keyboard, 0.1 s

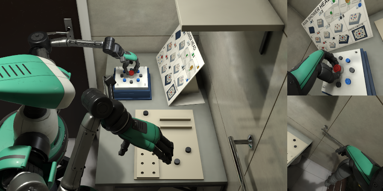R 8 669 491, 0 100 0, 100 0 1, 96, tips 15 -12 123, 21 106 124, 4 106 125, -13 107 122, -28 104 102. L -56 1042 1277, 2 100 1, -86 2 -52, 22, tips 15 -27 124, 24 -64 125, 7 -65 125, -10 -43 56, -22 -42 51. Base. Camera 1154, 1 69 72, 100 -1 0

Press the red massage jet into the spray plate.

L> f1 x15 thumb 1 -2 -1 middle 0 1 -1
